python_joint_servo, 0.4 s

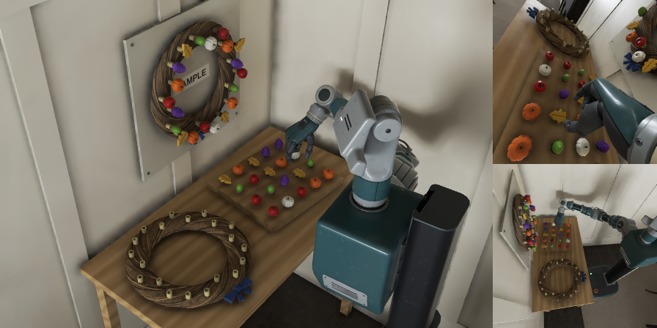R joints 18 57 7 69 89 -94 -77, 467 -480 108, 1 3 -100, 49 87 3, 30, tips 15 15 124, 15 78 125, 6 43 75, -10 41 66, -22 39 60. Torso joints 655. Base. Camera -247 903 1317, 43 -65 -62, -83 -56 0
arm.servo_j([0.317, 0.994, 0.119, 1.210, 1.549, -1.643, -1.340])
arm.gripper.move(0.030)
arm.move_thumb(0.015, 0.015, 0.124)
arm.move_index(0.015, 0.078, 0.125)
arm.move_middle(0.006, 0.043, 0.075)
arm.move_ring(-0.010, 0.041, 0.066)
arm.move_little(-0.022, 0.039, 0.060)
torso.move(0.655)
base.move(0.000, 0.000, 0.000)

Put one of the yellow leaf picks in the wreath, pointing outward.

arm.servo_j([0.297, 0.967, 0.111, 1.165, 1.532, -1.609, -1.398])
arm.move_index(0.016, 0.078, 0.125)
arm.move_little(-0.021, 0.039, 0.060)
